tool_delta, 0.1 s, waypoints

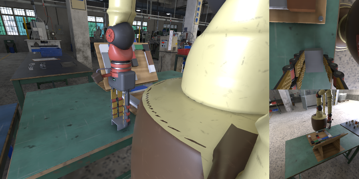R -41 271 418, 0 100 0, 62 0 -79, 41. Base. Camera 307, 1 36 93, 100 -2 0

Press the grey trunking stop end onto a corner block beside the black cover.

R519501454500500500491 B500501500
